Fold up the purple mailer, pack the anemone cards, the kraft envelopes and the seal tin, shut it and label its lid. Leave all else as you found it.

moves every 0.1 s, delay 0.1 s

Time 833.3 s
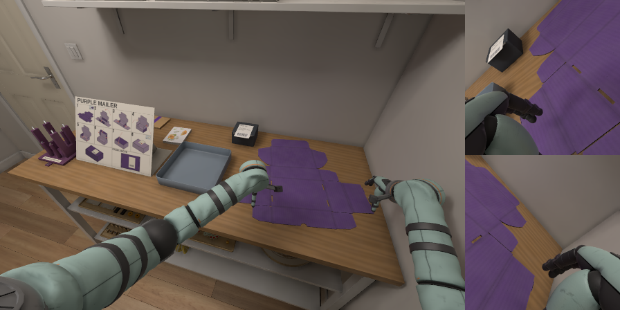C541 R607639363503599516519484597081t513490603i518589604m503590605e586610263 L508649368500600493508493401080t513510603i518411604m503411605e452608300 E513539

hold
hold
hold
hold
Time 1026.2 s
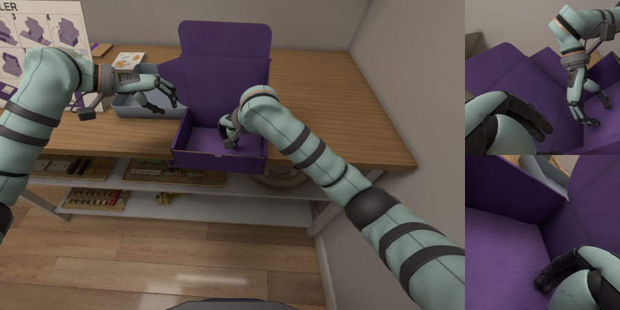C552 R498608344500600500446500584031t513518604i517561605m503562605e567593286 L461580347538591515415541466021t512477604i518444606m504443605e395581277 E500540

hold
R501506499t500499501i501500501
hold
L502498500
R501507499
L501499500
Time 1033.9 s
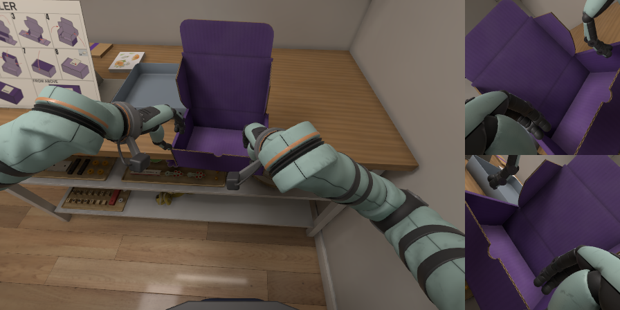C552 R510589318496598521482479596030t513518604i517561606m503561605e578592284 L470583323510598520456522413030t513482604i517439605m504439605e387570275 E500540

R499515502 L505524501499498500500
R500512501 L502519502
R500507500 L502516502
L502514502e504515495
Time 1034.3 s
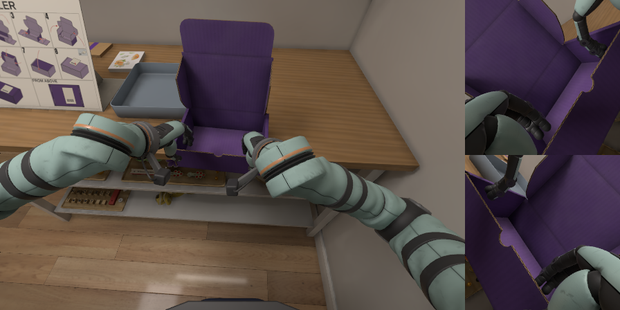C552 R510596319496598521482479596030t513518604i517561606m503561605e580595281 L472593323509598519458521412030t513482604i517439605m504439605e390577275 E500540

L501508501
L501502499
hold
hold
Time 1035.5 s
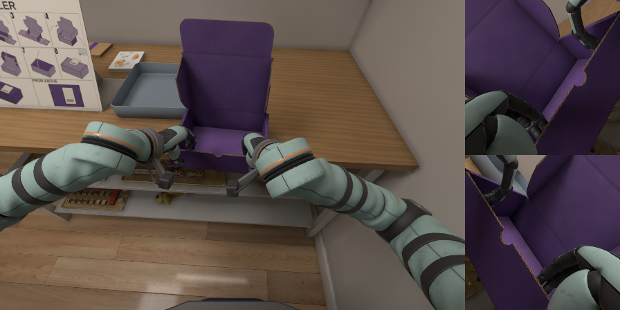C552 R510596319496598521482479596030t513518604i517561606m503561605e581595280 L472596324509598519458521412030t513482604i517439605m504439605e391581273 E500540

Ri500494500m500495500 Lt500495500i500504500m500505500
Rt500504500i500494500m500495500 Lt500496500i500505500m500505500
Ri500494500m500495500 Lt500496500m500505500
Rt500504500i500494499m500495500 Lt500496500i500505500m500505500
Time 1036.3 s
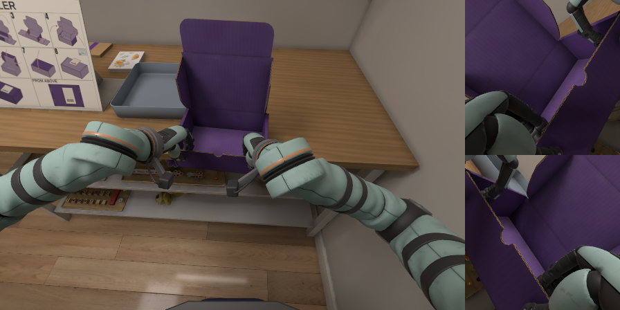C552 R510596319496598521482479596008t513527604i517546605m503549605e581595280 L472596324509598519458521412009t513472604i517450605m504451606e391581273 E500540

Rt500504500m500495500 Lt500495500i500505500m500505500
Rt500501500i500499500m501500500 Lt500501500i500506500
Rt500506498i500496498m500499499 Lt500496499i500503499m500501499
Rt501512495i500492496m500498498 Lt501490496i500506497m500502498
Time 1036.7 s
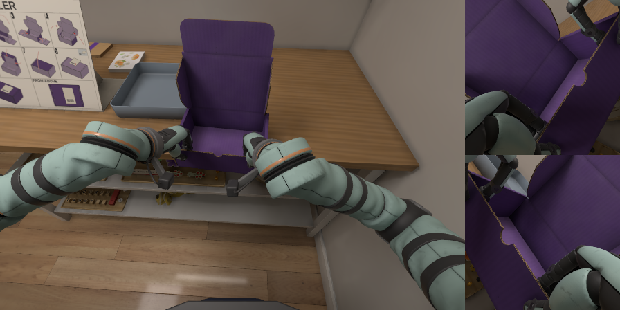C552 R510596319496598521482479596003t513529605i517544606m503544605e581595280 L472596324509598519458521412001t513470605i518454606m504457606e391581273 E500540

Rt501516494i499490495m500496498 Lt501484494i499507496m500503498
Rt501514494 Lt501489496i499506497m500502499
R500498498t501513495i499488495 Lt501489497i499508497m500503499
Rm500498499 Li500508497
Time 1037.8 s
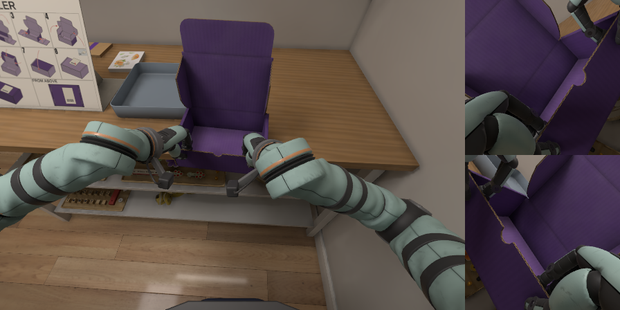C552 R510596319496598521482479596000t514532604i519544605m503541603e581595280 L472596324509598519458521411000t513467604i517455605m504458605e391581273 E500540

Li500511495
R505498499500499500500 L506498499
R515498500500498500500 L516498498500499500500
R522498504500497500500 L523498501500497500500
R523497510500497500500 L525498506500497500500
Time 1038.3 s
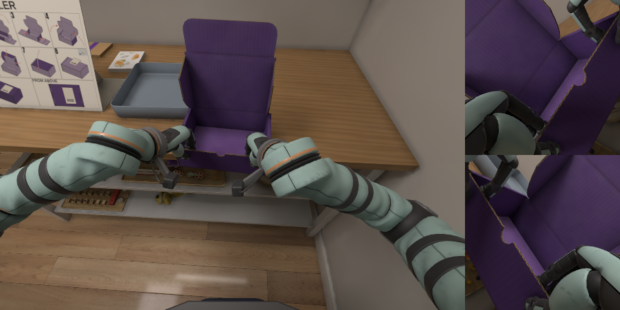C552 R514596319496598520481479596000t514531604i519544605m503541603e584595279 L475596324509598519459521411000t513468604i518455605m504459605e394582275 E500540

R520498515500497500500 L521498511500498500500
R515498519 L516498517501498500500
R509498522 L511498521
R505498524500499500500 L506498523
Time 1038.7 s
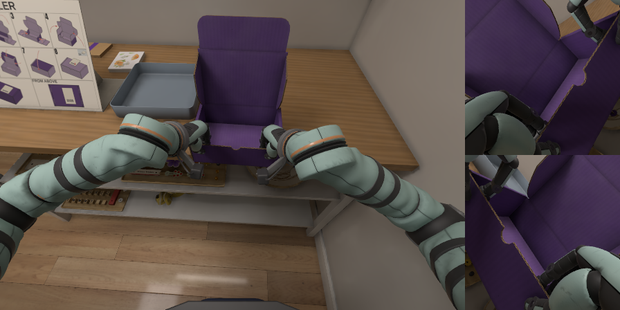C552 R522596325495598520478479595000t514531604i519544605m503541603e593592277 L483596329508598519463520409000t513468604i518455605m504459605e403583282 E500540

R503498524 L504498523
R502498524 L503498523
R502498518 L503498517
L502498507
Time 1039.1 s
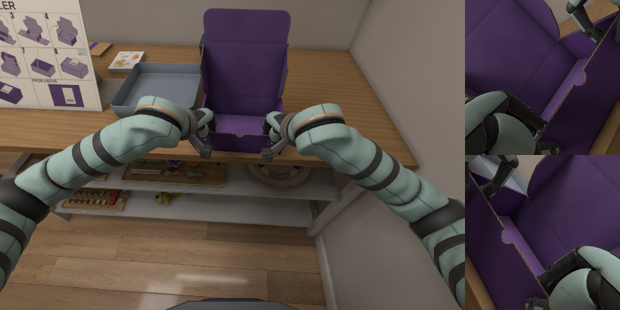C552 R524596336495598519477480595000t514531604i519544605m503541603e593589278 L485596339508598519463520409000t513468604i518455605m504459605e407582285 E500540

hold
L500498499
R499498499
Rt499511496i498491496 L500498499500500500500
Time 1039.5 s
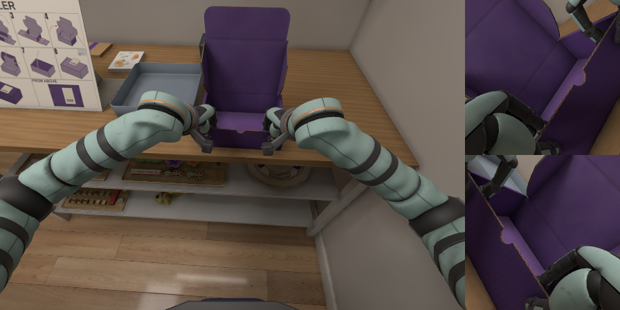C552 R524596338495598520477480595000t514531604i519544605m503541603e593589279 L486596341508598519463521410000t513468604i518455605m504459605e408581286 E500540

Rt498496502i499509501m500511503
Rt498470502i500537500m499534503
Rt500448493i503558490m500557495
Rt500446485i499552486m501556486
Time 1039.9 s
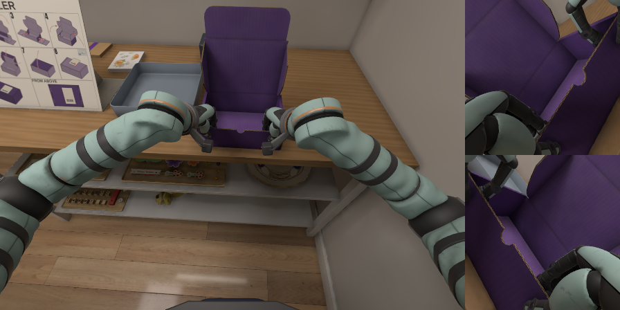C552 R524596338495598520477480595017t512524606i519555607m503553606e593589279 L486596341508598519463521409000t514467604i518455605m504459605e408581286 E500540

Rt500465485m501536486 Li499510496m500505497
Rt500482488
Ri499507495m500507495
Ri500504496
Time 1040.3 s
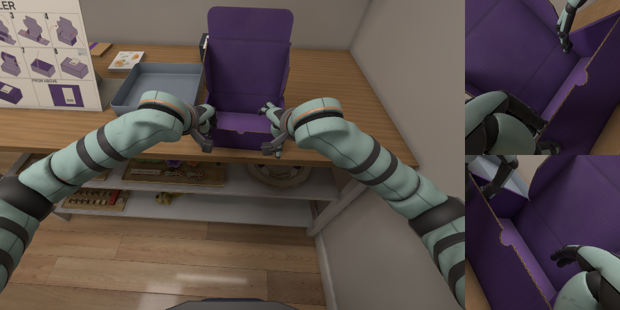C552 R524596338495598520477480595081t512472593i518606593m503607594e593589279 L486596341508598519463521409000t514467604i518455605m504459605e408581286 E500540

Rm500502498
R500494499t500500499 Lt500492497i499505498m500503498
R500485499 Lt499500500i499500500m500501500
R500479494 Lt500501500i500499500m500499500
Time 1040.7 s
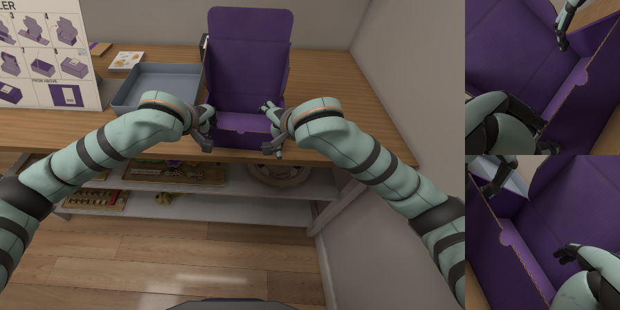C552 R524595339495598520477479595081t513469589i518610590m503611591e593589279 L486596341508598519463521409000t514468604i518455605m504458605e408581286 E500540

R501476487 Lt500501500i500498500m500498500
R501478481 Lt500502500i501498500m500497500
R501483478 Lt500502500i501497500m500497500
R502489483 L500494499t500508500i500492500m500489500
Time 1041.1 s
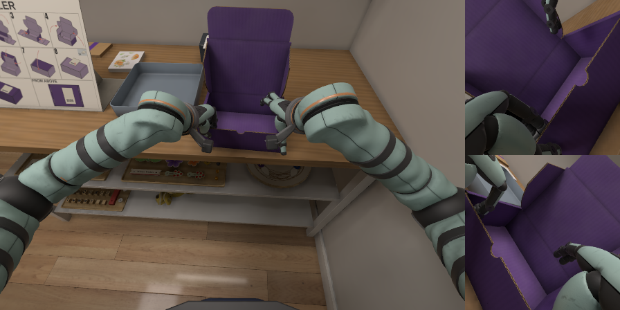C552 R524586334495598520477479595081t513469589i518610590m503611591e594584281 L486596341508598519463521410003t514470605i518453605m504456605e408581286 E500540

R501495492 L500486499t500513500i499487500m500485500
L498480497t499513500i499487500m500484500
L495477492t499508500
L492478487m499495500
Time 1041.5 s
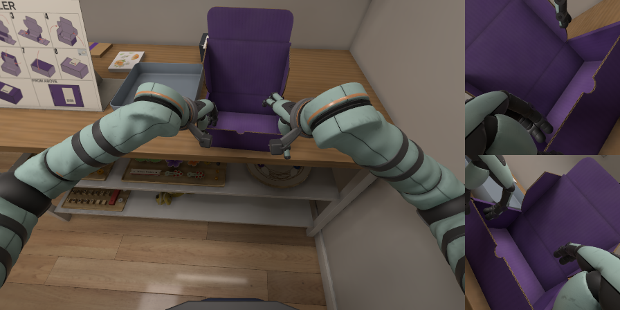C552 R525584330495598520477479595081t513469589i518610590m503611591e595583282 L485591341508598519463521409027t513481605i518441606m504442605e408579287 E500540

L490483484
L493489487i500499500
L497494494
hold
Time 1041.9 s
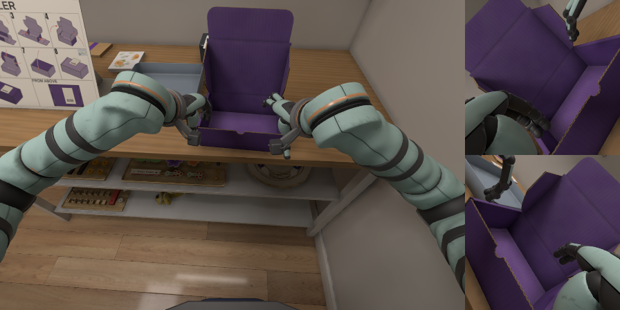C552 R525584330495598520477479595081t513469589i518610590m503611591e595583282 L482585336508598520463521410034t513484605i518437605m503437605e404575287 E500540

hold
hold
R500499498 L500499499
Re501499496 Le500500497
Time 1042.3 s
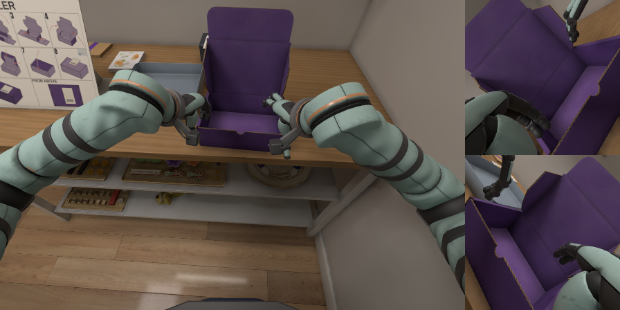C552 R525584330495598520477480595081t513469589i518610590m503611591e595583282 L482584335508598519463521409035t512485605i518437606m503437605e404574286 E500540

R500499499e500497493 L500500499e501498494
R500499499e500495489 Le501496491
Re500494487 Le501495489
Re500492486 Le501492488
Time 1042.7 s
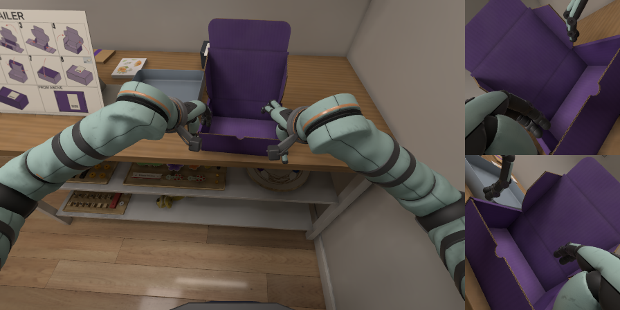C551 R525589332495598520477480595081t513469589i518610590m503611591e595586282 L482589338508598519463521410035t512485605i518437606m503437605e404578287 E500540

Re501490485 Le501491487
Re501488484 Le501490487
Re501487485 Le502489487
Re500487486 Le502489488
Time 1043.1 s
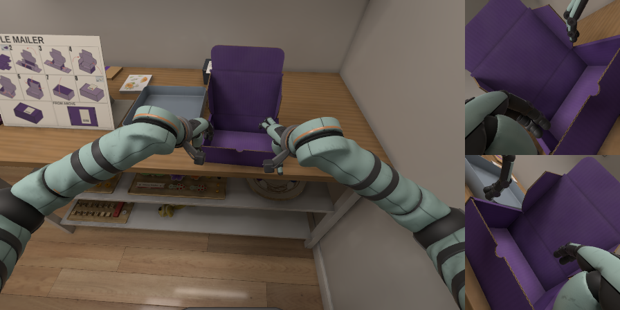C549 R525600338495598520477480595081t513469589i518610590m503611591e595592281 L482600344508598519463521410035t512485605i518437606m503437605e404584287 E500540

R500499499e500488488 Le502489489
R500498499e500488489 L500498499e502490491
Re500490492 Le502491492
R500498499e500492494 Le501493494
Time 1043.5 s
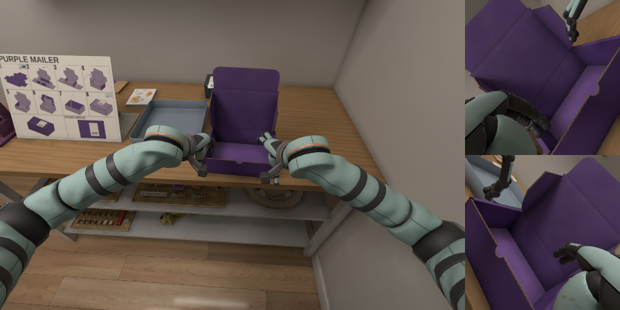C547 R525609343495598520477480595081t513469589i518610590m503611591e595596280 L482609348508598519463521409035t512485605i518437606m503437605e405588287 E500540

Re500494496
L499498499
hold
hold
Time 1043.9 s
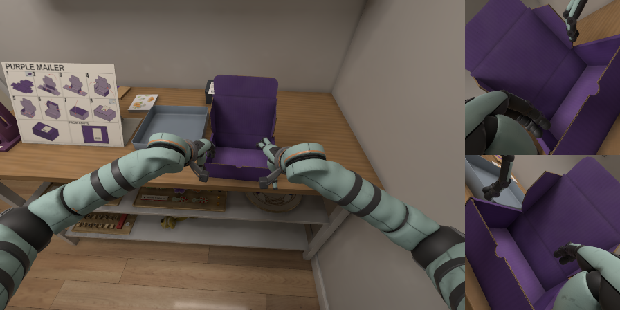C546 R525612344495598520477480595081t513469589i518610590m503611591e595596280 L482612350508598519463521409035t512485605i518437606m503437605e405589287 E500540

hold
hold
B500501500
B501505503
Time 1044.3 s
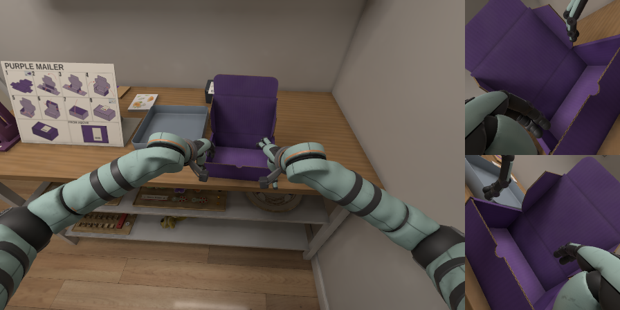C546 R525612344495598520477480595081t513469589i518610590m503611591e595596279 L482612350508598519463521409035t512485605i518437606m503437605e405589286 E500540

B503513507
B505521511
B507529515
B508537518
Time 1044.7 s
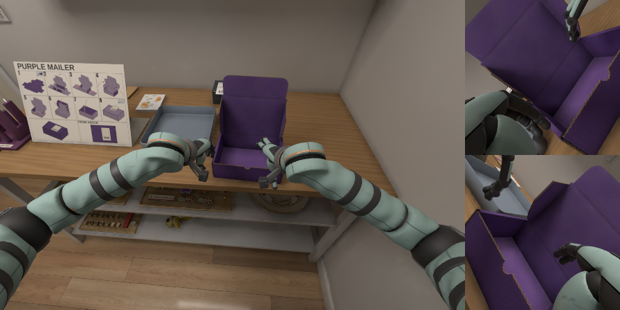C546 R524612344495598520477479595081t513469589i518610590m503611591e595596279 L481612350507598519463521409035t512485605i518437606m503437605e405589287 E500540

B509544522
B511550526
B512555528
B512559530
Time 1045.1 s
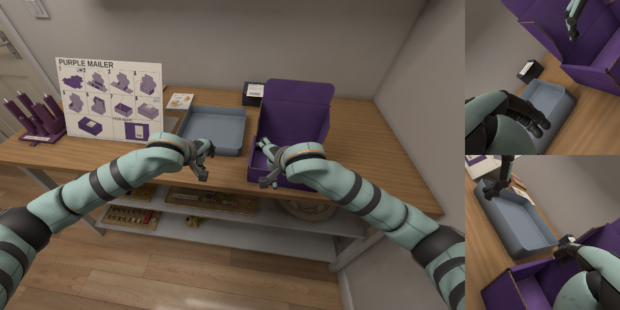C546 R524612344495598520477479595081t513469589i518610590m503611591e598596278 L481612350508598519463521410035t512485605i518437606m503437605e408589287 E500540

B513563532
B514566534
B514568535
B514569535
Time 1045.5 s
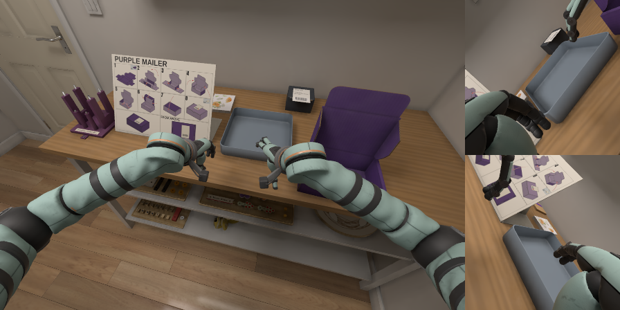C546 R525612344495598520477480595081t513469589i518610590m503611591e600596277 L482612350508598519463521409035t512485605i518437606m503437605e409589287 E500540

B514568534
B513566533
B513564533
B513560531
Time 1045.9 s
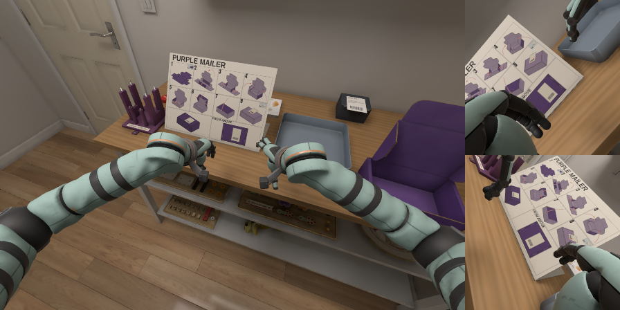C546 R525612344495598520477480595081t513469589i518610590m503611591e600596277 L482612349508598519463521410035t512485605i518437606m503437605e410589286 E500540

B512556528
B511551526
R502498498 B509545523
B508538520
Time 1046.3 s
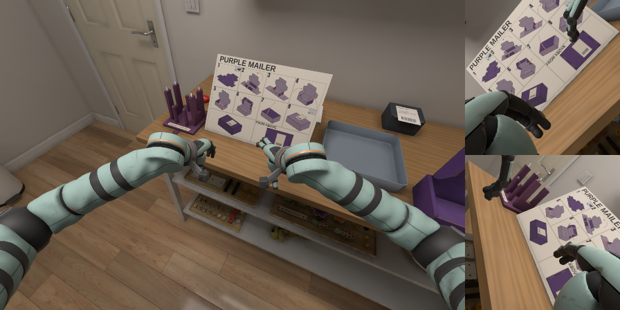C546 R525612344495598520477480595081t513469589i518610590m503611591e599596278 L482612349508598519463521409035t512485605i518437606m503437605e409589286 E500540

B507531516
B505523512
B503515507
B502507503
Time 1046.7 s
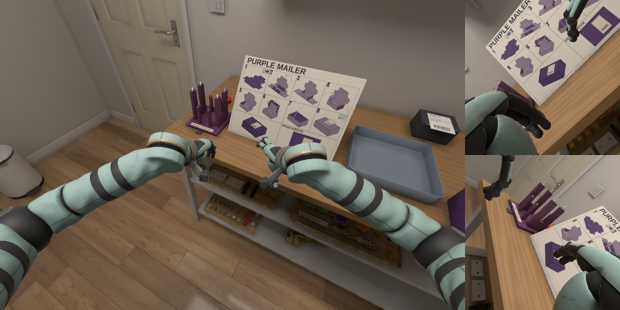C546 R526612344496598520477480595081t513469589i518610590m503611591e598596279 L483612349508598519463521410035t512485605i518437606m503437605e408589286 E500540

hold
hold
hold
hold
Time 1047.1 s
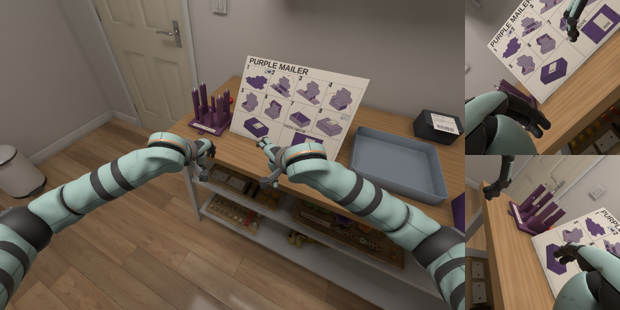C546 R525612344495598520477479595081t513469589i518610590m503611591e595596279 L482612350508598519463521410035t512485605i518437606m503437605e405589287 E500540

hold
R520497494499496498500 L488498490499499500500
R543497489499491496500 L477496481498498501500
R553496487498489496500 L471495474497497501500
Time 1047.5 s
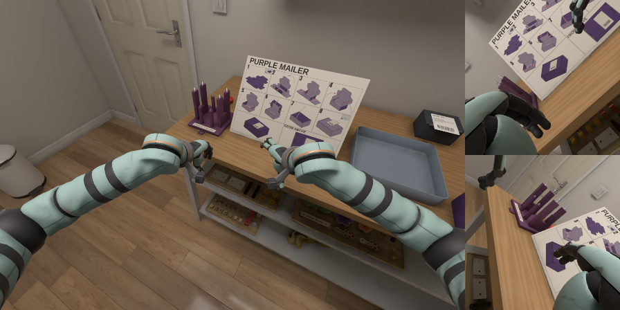C546 R531611342496598519472481594081t513469589i518610590m503611591e599595277 L479612347508598518464520409035t512485605i518437606m503437605e404589285 E500540

R554495486498490496500 L467495471497497501500
R553496487498490495500 L464496471496497502500
R553496488498489495500 L462496471496496501500
R553496488498489495500 L462496471496496501500
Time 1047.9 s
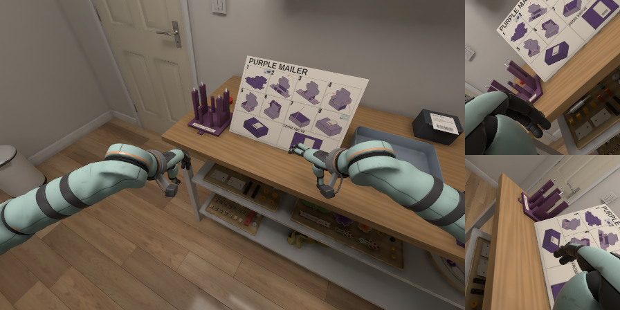C546 R551611338500599517458485590081t513469589i518610590m503611591e618584264 L465610337505599515467516407035t512485605i518437606m503437605e390586276 E500540

R553497487497489495500 L464495472496496502500
R553497486497490495500 L467496474496497502500
R554496487498490495500e516468469 L473497478497498501500
R553496487498489495500e511472473 L484498487
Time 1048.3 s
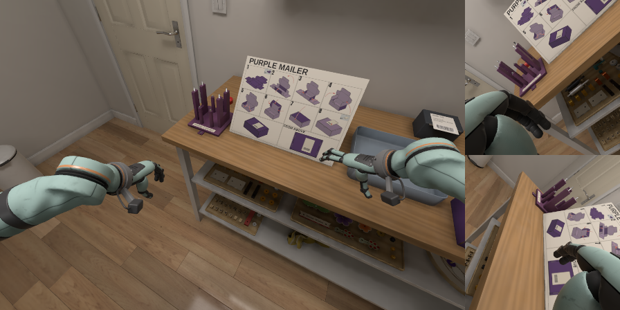C546 R578610331505599513441492581081t513469589i518610590m503611591e631568249 L449609324503599510472510404035t512485605i518437606m503437605e377578264 E500540

R553496487498489495500e507475478 L494498495499499501500
R553497488497490495500 L499499499
R553497488497490495500
R553497487498489495500
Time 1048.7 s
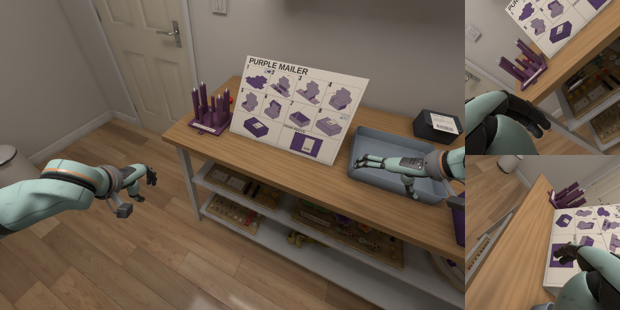C546 R601608326510599512429499570081t513469589i518610590m503611591e634557238 L446608322502600509473509404035t512485605i518437606m503437605e374575260 E500540

R552497486498489495500
R551497485497490495500
R547498487497491495500
R528499491498494496500
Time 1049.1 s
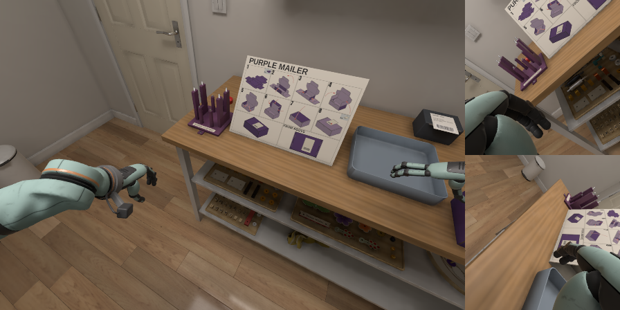C546 R624607321514598511419505558081t513469589i518610590m503611591e635555232 L446608322502600509473509404035t512485605i518437606m503437605e374575260 E500540

R509499496
hold
hold
hold
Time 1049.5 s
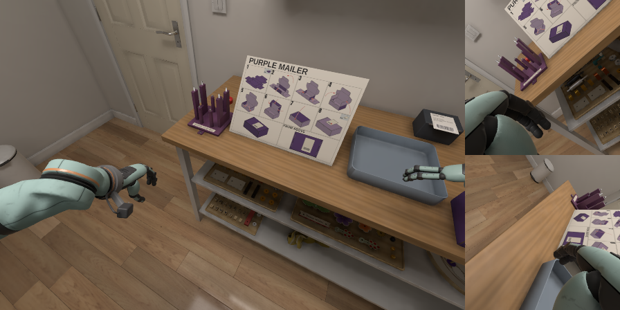C546 R629607319516598511417508555081t513469589i518610590m503611591e635555232 L446608322502600509473509404035t512485605i518437606m503437605e374575260 E500540

hold
L499499499
R498498499 L498499499
hold
hold
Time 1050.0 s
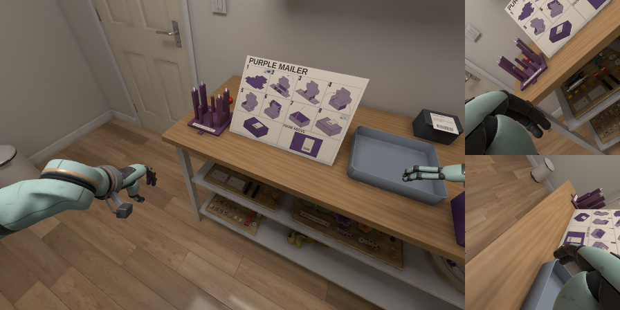C546 R628607319516598510417508555081t513469589i518610590m503611591e635555232 L446608322502600509473509404035t512485605i518437606m503437605e373574260 E500540

hold
B503500500
B511498501
B522496502
B533495502
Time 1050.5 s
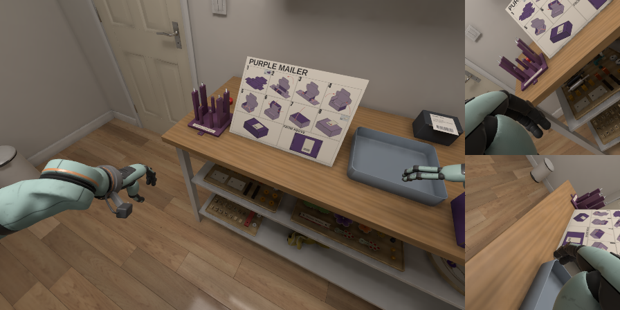C546 R628607320516598511417508555081t513469589i518610590m503611591e635555234 L446608323502600509473509404035t512485605i518437606m503437605e374575261 E500540

L500501505 B543493503
B551492504
B558491504
B562490504
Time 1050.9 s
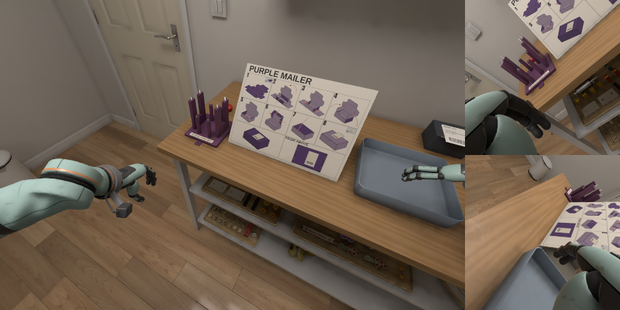C546 R628607320516598511417508555081t513469589i518610590m503611591e635555233 L446608322502600509473509404035t512485605i518437606m503437605e374574260 E500540

B563490505
B562490505
B559490504
R499498497 B554491504
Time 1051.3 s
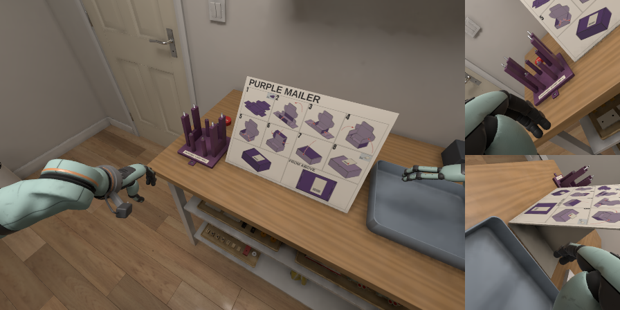C546 R628607319516598510417508555081t513469589i518610590m503611591e635555232 L445609322502600508473509404035t512485605i518437606m503437605e373574259 E500540

B547493503
B538494503
B528495502
B516497501
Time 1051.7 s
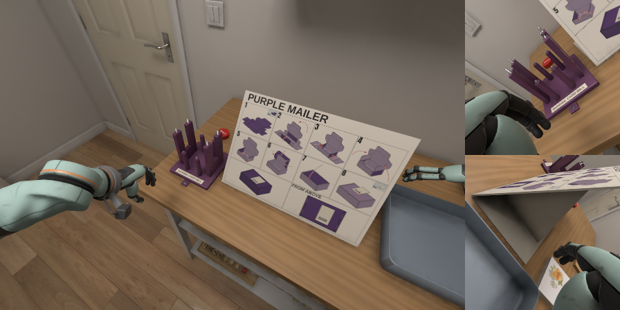C546 R628608318516598510417508555081t513469589i518610590m503611591e635555230 L445609321502600508473508404035t512485605i518437606m503437605e373574257 E500540

hold
hold
hold
hold
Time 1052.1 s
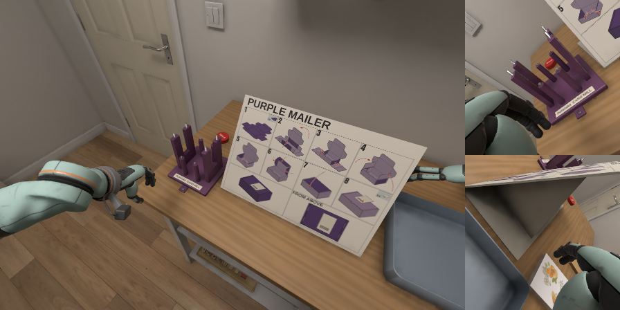C546 R628607319516598511417508555081t513469589i518610590m503611591e635555231 L445608321502600509473509404035t512485605i518437606m503437605e373574258 E500540

hold
hold
hold
hold
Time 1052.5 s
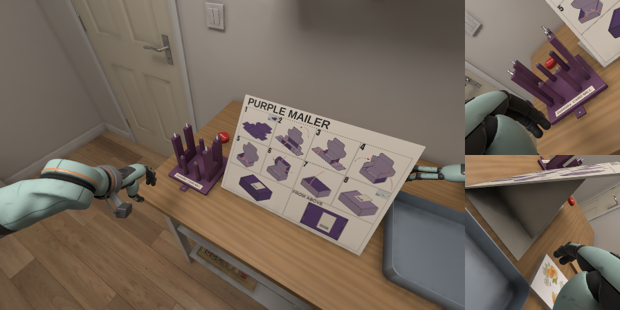C546 R628607319516598510417508555081t513469589i518610590m503611591e635555232 L445609322502600508473509404035t512485605i518437606m503437605e373574259 E500540

hold
hold
R501500510502499500500
R502502522504497500500
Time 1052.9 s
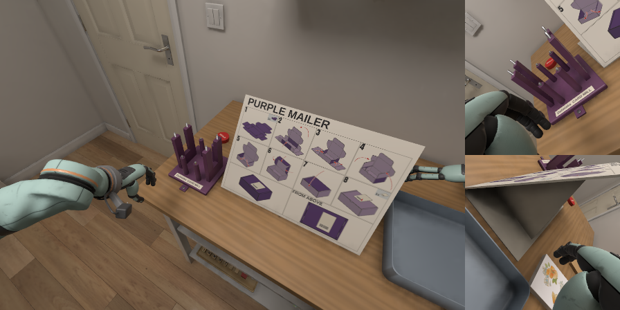C546 R628607319516598511417508555081t513469589i518610590m503611591e635555233 L445608322502600509473509404035t512485605i518437606m503437605e373574260 E500540

R502503532506495500500
R502504539507495499500
R497505542507495499500
R491506542506496500500
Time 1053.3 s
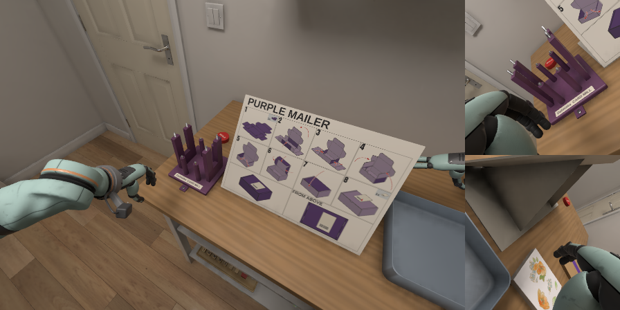C546 R630609333515597519413504550081t513469589i518610590m503611591e632565244 L445608322502600509473509404035t512485605i518437606m503437605e373574259 E500540

R484509540505497500500
R479510538505498499500
R476511536504499499500
R476511534
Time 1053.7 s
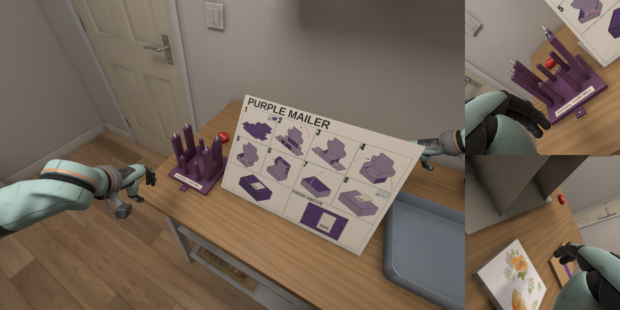C546 R624614351514596526411500545081t513469589i518610590m503611591e625573261 L445608322502600509473509404035t512485605i518437606m503437605e373574259 E500540

R479509529502500500500
R483506521503500500500
R490503511
R496500502501500499500
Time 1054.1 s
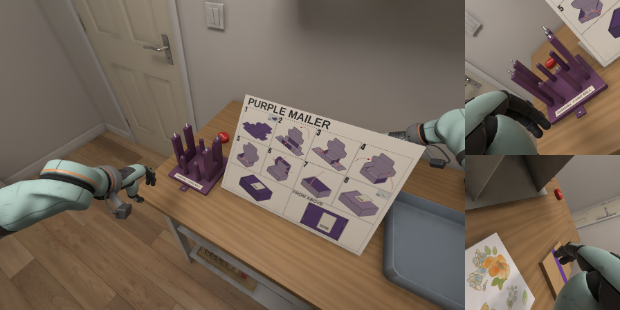C546 R615618364513595529411499545081t513469589i518610590m503611591e617577272 L446608322502600508473509404035t512485605i518437606m503437605e374574259 E500540

hold
hold
hold
hold
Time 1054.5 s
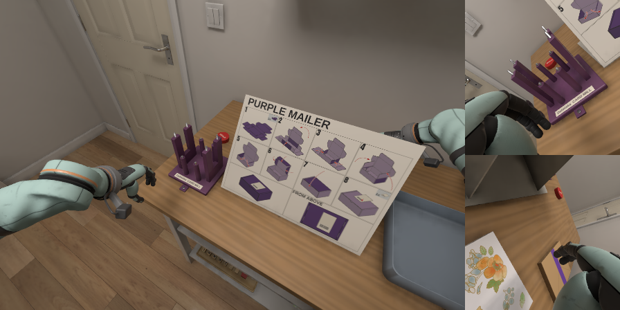C546 R614619365514594530410499545081t513469589i518610590m503611591e616577273 L445608322502600509473509404035t512485605i518437606m503437605e373574259 E500540

R500498500
R501498500
hold
hold
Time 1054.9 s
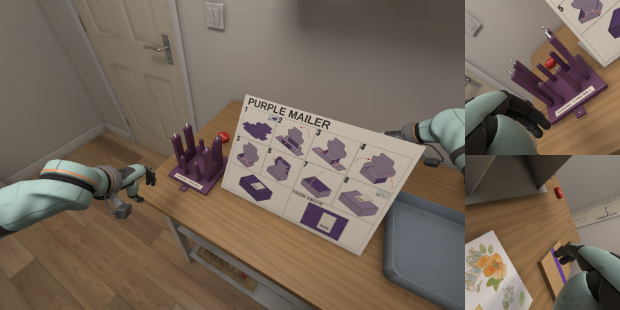C546 R615619365514594530410499545081t513469589i518610590m503611591e616577273 L446608322502600509473509404035t512485605i518437606m503437605e373574259 E500540

R499508496498500501500t500502503i500497503m500497503
R498519494497500502500t500502502i500499501m500499500
R498525494496501502500t500506505i500496503m500497501
R498525495496501502500t500502502i500500501m500499501
